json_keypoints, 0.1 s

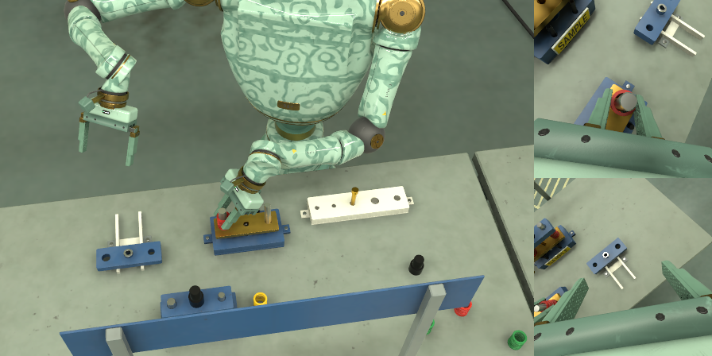R 454 -375 263, 56 -7 -82, -13 -99 0, 110. L 470 -101 94, 37 -44 -82, -76 -65 0, 32. Base. Camera 1324 185 1528, -57 -12 -82, -20 98 0
{"right": {"points": [385.9, -366.4, 361.6, 462.2, -310.9, 263.0, 445.2, -439.8, 263.0]}, "left": {"points": [425.2, -48.6, 192.0, 450.0, -117.7, 93.6, 489.4, -83.9, 93.5]}, "base": [0.0, 0.0, 0.000]}

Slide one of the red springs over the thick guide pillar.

{"right": {"points": [385.9, -366.2, 361.8, 462.2, -310.7, 263.2, 445.2, -439.6, 263.1]}, "left": {"points": [424.6, -48.1, 181.4, 453.3, -114.0, 83.1, 485.1, -86.8, 83.1]}}
